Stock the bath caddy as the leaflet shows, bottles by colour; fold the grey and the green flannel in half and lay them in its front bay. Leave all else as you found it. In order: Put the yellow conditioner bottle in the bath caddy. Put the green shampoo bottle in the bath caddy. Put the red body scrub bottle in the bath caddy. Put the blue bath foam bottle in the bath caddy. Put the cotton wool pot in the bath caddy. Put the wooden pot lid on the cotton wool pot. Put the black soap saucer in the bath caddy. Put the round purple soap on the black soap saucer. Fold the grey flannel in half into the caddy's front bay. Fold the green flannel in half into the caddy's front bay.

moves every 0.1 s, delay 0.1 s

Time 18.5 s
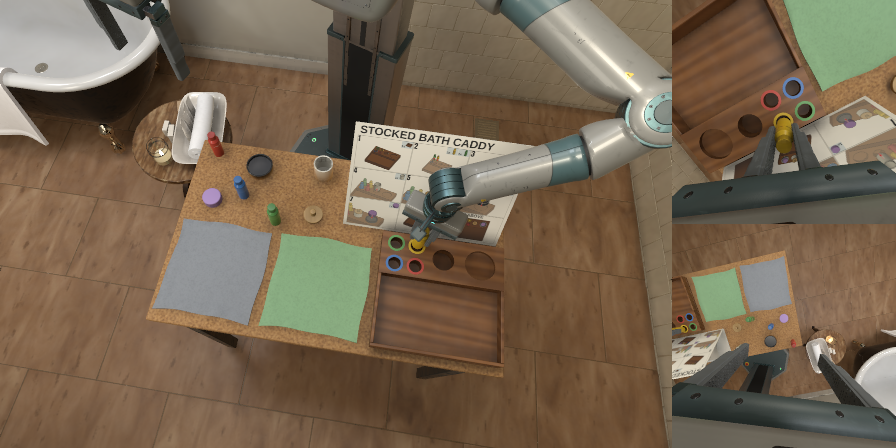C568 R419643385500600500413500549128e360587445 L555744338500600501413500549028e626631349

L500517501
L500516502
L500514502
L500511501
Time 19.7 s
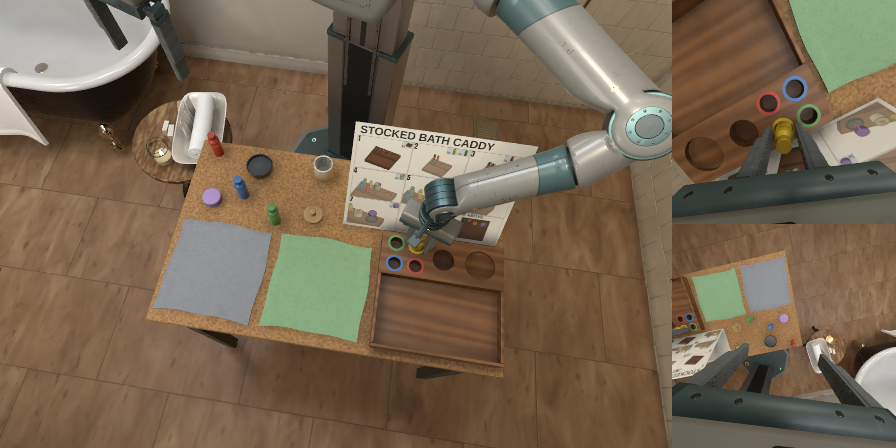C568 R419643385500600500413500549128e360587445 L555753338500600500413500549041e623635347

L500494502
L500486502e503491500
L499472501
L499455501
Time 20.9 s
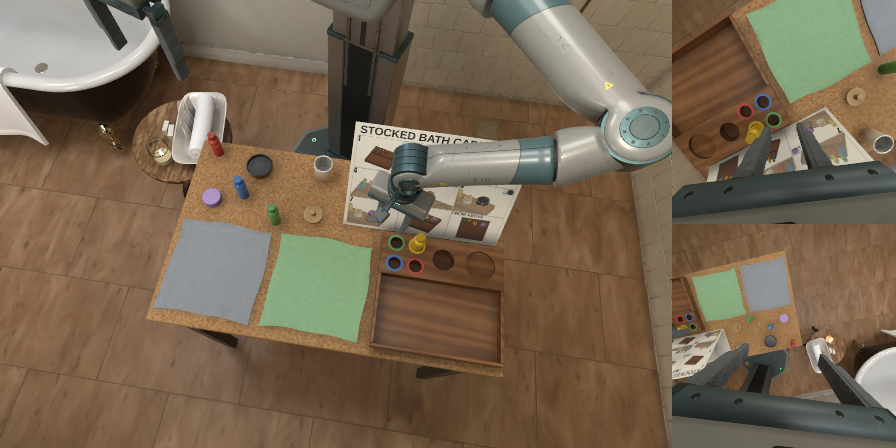C568 R419643384500600500413500549128e360587445 L532730343500600500413500549050e613629339

L415498522
L416498523
L415499522500500501505e408514481
L415499523e407511487
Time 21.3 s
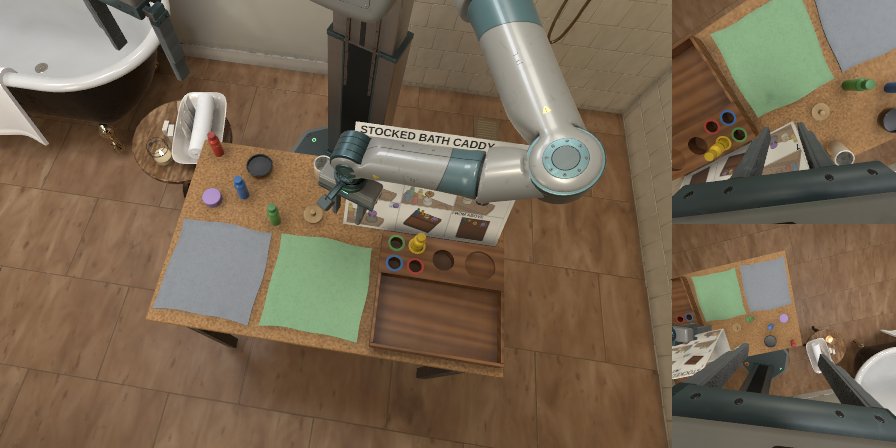C568 R419643385500600500413500549128e360587445 L506730350501600500413500549055e586634328

L415499522500500501503
L416499522
L421502521
L430507519e428513509
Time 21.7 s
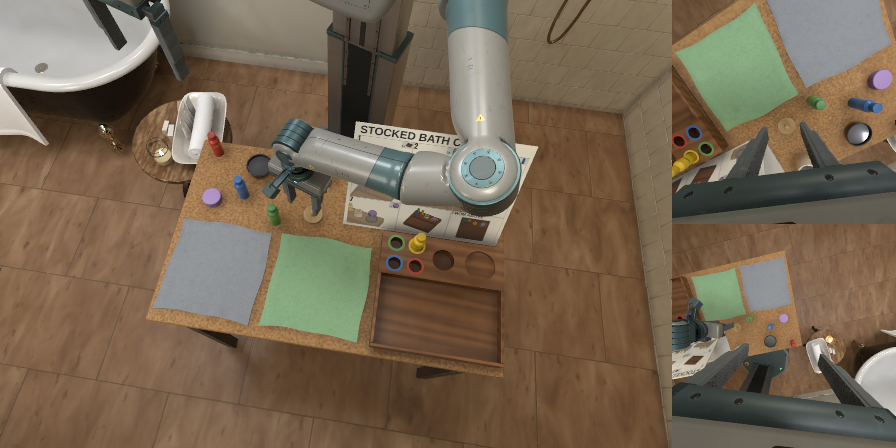C568 R419643385500600500413500549128e360587445 L483730355501600500413500549058e557637324

L445513515e444513510
L463517511
L479518506
L490516503
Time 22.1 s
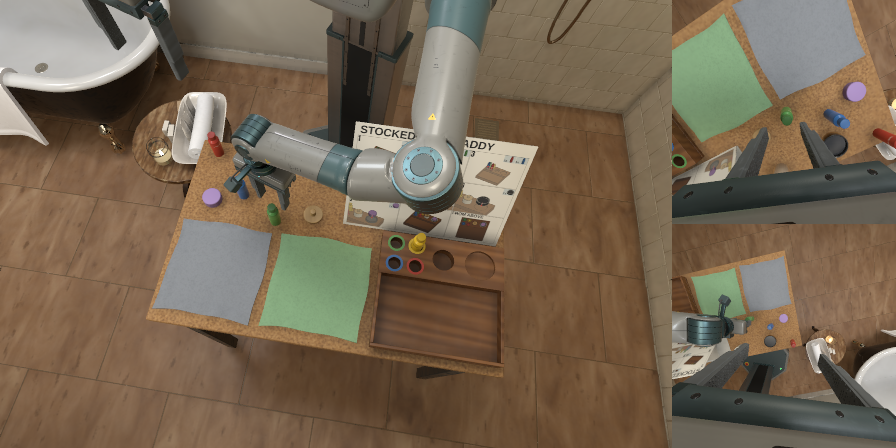C568 R419643385500600500413500549128e360587445 L462734360501600500413500549058e537641327

L497512501
hold
hold
hold
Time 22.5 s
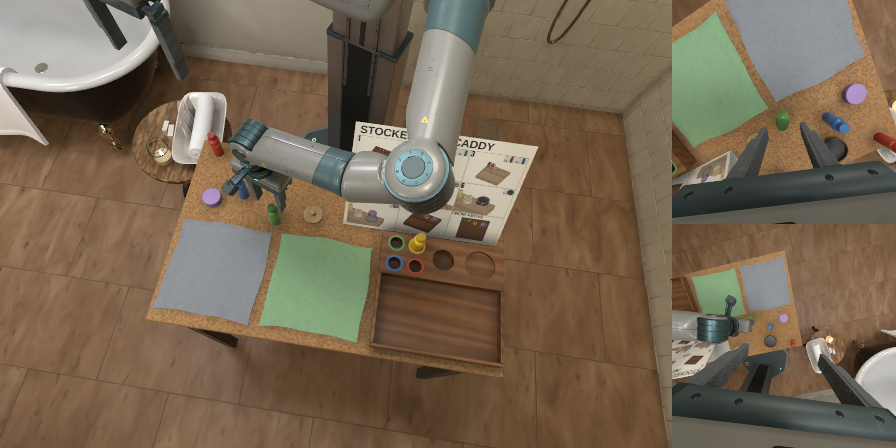C568 R419643385500600500413500549128e360587445 L461738361500600500413500549058e535644328

hold
L501499501
hold
L502499501
L503499501
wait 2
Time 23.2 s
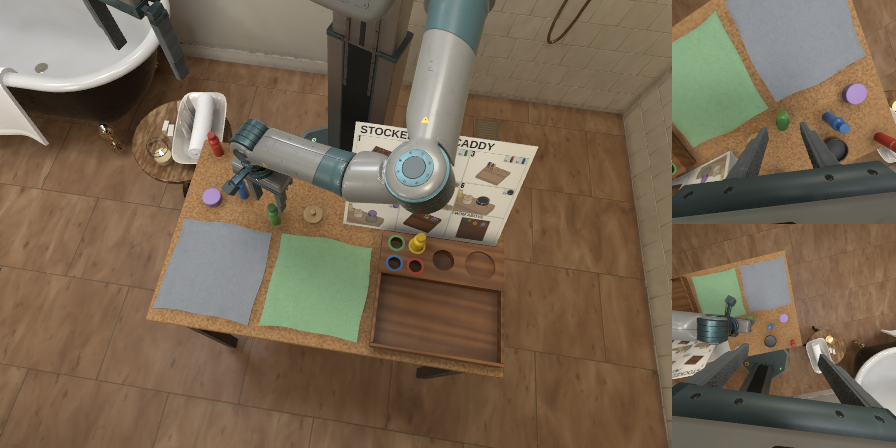C568 R419643385500600500413500549128e360587445 L461738361500600500413500549058e535645328

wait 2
L501503498
L501509496
L501520495
L501529497
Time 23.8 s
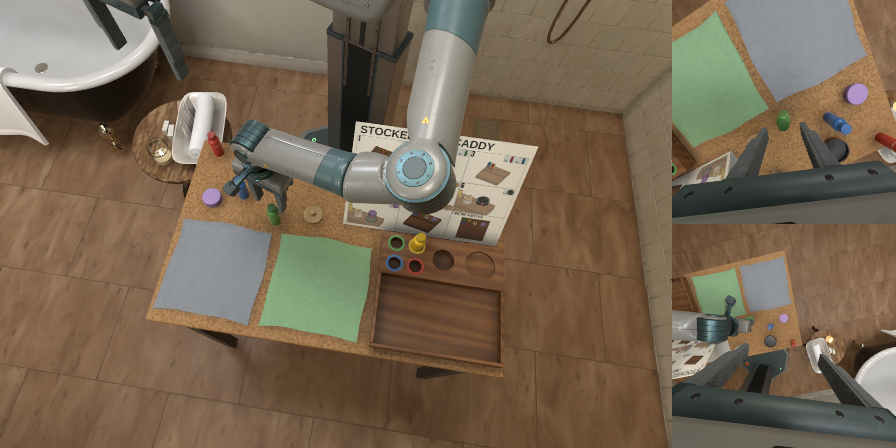C568 R419643385500600500413500549128e360587445 L461739360500600500413500549058e535645328

L501536498
L501538500e495522508
L500533500
L500524501
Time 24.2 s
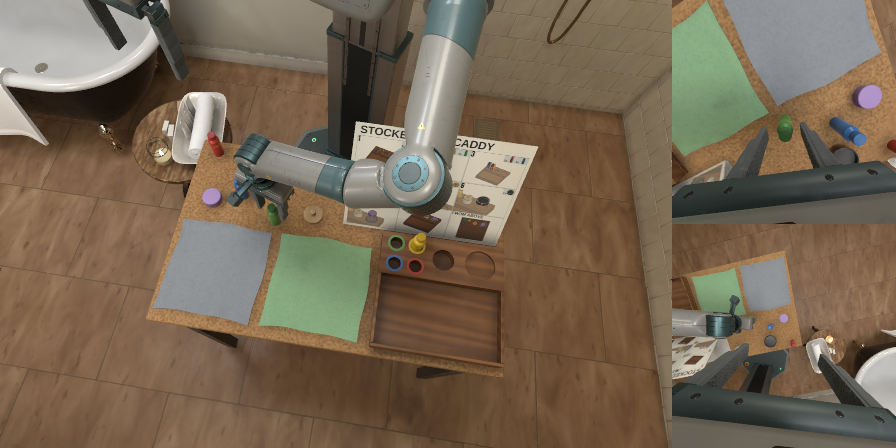C568 R419643385500600500413500549128e360587445 L461749359500600500413500549058e535651330

L501514501
hold
hold
L501500500500500500460
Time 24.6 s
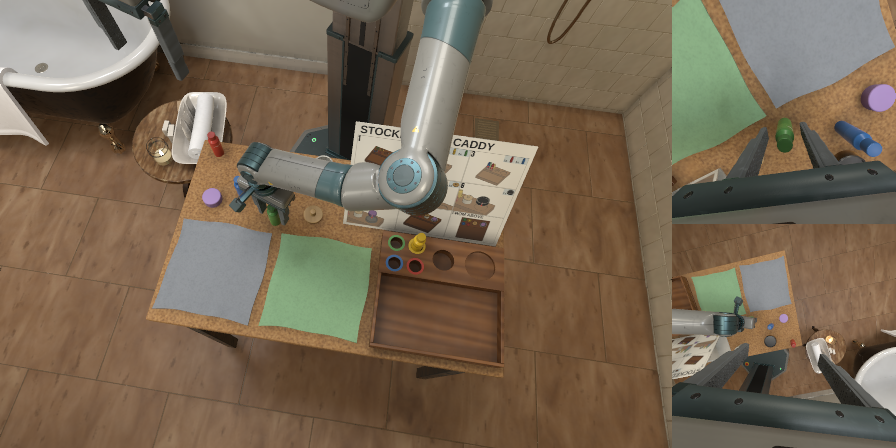C568 R419643385500600500413500549128e360587445 L461756359500600500413500549058e534655332

L501500500500500500460
L501500501500500500460
L501499501500500500490
L501499501500500500490
L501499501500500500490
hold
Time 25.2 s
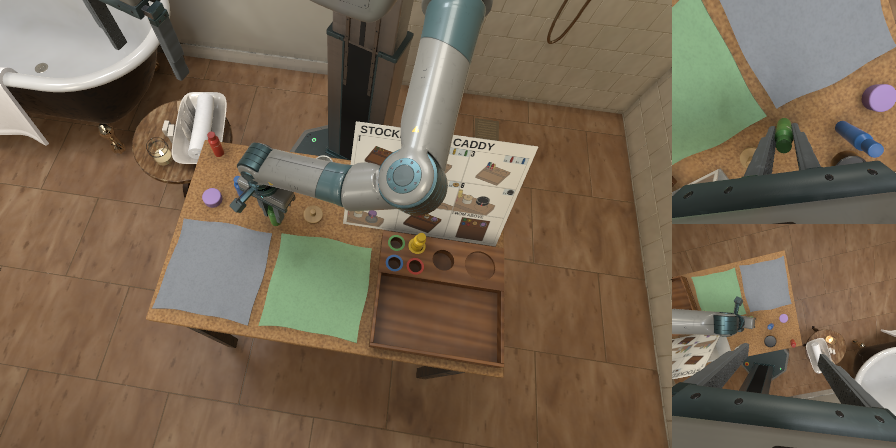C568 R419643385500600500413500549128e360587445 L461756359500600500413500549028e534655332

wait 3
L501492501
L503483500
L511469498500502500500
L524460495500505500500
